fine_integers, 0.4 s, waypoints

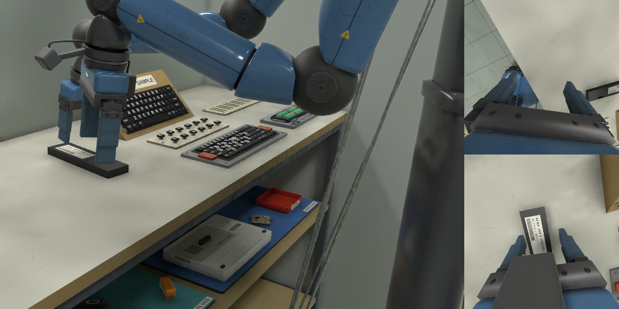R 625 -245 59, 16 -14 -98, -62 -78 0, 69. L 502 132 165, 12 -4 -99, 43 -90 9, 94. Base. Camera 319 963 443, -3 -95 -32, -100 1 7
62506,-24489,5925,28808,-10087,3075,6893,50184,13229,16507,29939,6894,1627,9400,0,0,0

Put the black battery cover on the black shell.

62506,-24408,4610,28837,-10051,3055,6893,50265,13186,16466,29943,6895,1626,9400,-4,8,2
